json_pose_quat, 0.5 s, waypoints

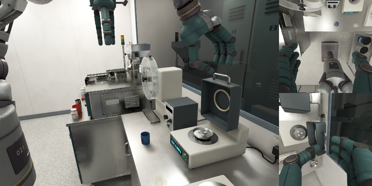R 1073 -154 436, 55 2 -84, 84 3 55, 41, tips 0 -36 232, 37 33 235, 0 33 235, -37 33 235. L 639 135 567, 0 0 -100, 0 -100 0, 202, tips 0 120 232, 37 -117 234, 0 -117 234, -37 -117 234. Camera 601 -747 543, 20 93 -30, 97 -23 -6
{"right": {"position": [1.073, -0.154, 0.436], "rotation": [0.199, 0.665, 0.690, 0.205], "gripper": 0.041, "thumb": [0.000, -0.036, 0.232], "index": [0.037, 0.033, 0.235], "middle": [0.000, 0.033, 0.235], "ring": [-0.037, 0.033, 0.235]}, "left": {"position": [0.639, 0.135, 0.567], "rotation": [0.000, -1.000, 0.000, 0.001], "gripper": 0.202, "thumb": [0.000, 0.120, 0.232], "index": [0.037, -0.117, 0.234], "middle": [0.000, -0.117, 0.234], "ring": [-0.037, -0.117, 0.234]}}

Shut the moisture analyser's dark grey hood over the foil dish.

{"right": {"position": [1.096, -0.154, 0.402], "gripper": 0.024, "thumb": [0.000, -0.029, 0.232], "index": [0.037, 0.024, 0.235], "middle": [0.000, 0.024, 0.235], "ring": [-0.037, 0.024, 0.235]}, "left": {"rotation": [0.000, -1.000, 0.000, 0.000]}}
